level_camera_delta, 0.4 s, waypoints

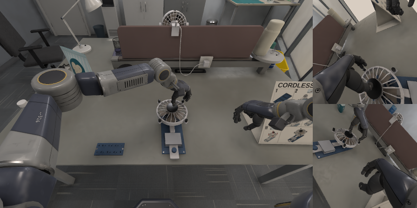R 337 445 296, 0 100 0, -42 0 91, 24, tips 15 27 125, 24 66 125, 7 66 125, -10 40 66, -21 39 59. L 113 480 449, 0 100 0, -86 -1 -52, 56, tips 16 -14 125, 24 -85 125, 6 -85 126, -10 -40 66, -22 -39 60. Base. Head 0 48. Camera 617, 0 74 67, 100 0 0

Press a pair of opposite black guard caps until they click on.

R500500500500500500501t500500500m500500500r500500499l500500500 L499482500500500500505t499505500i500500500m500500500r500500500l500500500 B500500500 E499500
